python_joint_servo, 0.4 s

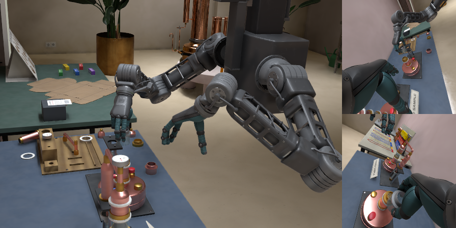R joints 44 25 -45 108 54 -80 -3, 502 -10 244, 1 1 -100, 50 87 1, 40, tips 15 19 124, 23 73 125, 6 74 125, -10 42 56. L joints 4 57 16 131 89 -91 -18, 390 300 332, 0 0 -100, -58 82 0, 96, tips 15 12 123, 21 -106 124, 4 -106 125, -13 -107 122. Torso joints 348. Base. Camera 839 1359 851, -33 -88 -35, -94 33 5
right.servo_j([0.763, 0.430, -0.783, 1.892, 0.948, -1.401, -0.050])
right.gripper.move(0.040)
right.move_thumb(0.015, 0.019, 0.124)
right.move_index(0.023, 0.073, 0.125)
right.move_middle(0.006, 0.074, 0.125)
right.move_ring(-0.010, 0.042, 0.056)
left.servo_j([0.074, 1.002, 0.283, 2.287, 1.546, -1.581, -0.308])
left.gripper.move(0.096)
left.move_thumb(0.015, 0.012, 0.123)
left.move_index(0.021, -0.106, 0.124)
left.move_middle(0.004, -0.106, 0.125)
left.move_ring(-0.013, -0.107, 0.122)
torso.move(0.348)
base.move(0.000, 0.000, 0.000)

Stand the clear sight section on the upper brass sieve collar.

right.servo_j([0.794, 0.330, -0.838, 1.786, 0.884, -1.362, -0.044])
right.gripper.move(0.025)
right.move_thumb(0.016, 0.036, 0.121)
right.move_index(0.022, 0.064, 0.123)
right.move_middle(0.006, 0.064, 0.122)
right.move_ring(-0.010, 0.041, 0.057)
left.servo_j([0.073, 1.001, 0.284, 2.287, 1.547, -1.580, -0.308])
